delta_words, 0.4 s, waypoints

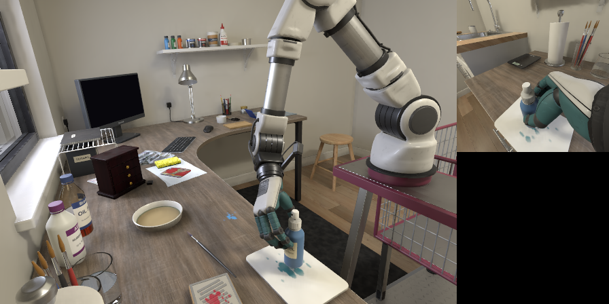R 112 380 507, 44 81 -38, -65 0 -76, 35, tips 15 21 124, 21 72 126, 4 71 125, -12 65 122. Camera 1224, -2 32 95, 100 7 0

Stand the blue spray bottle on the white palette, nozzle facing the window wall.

R right 1 down 9 near 1 tipaway 0 close 15t501516497i499488497m500495498r500501500
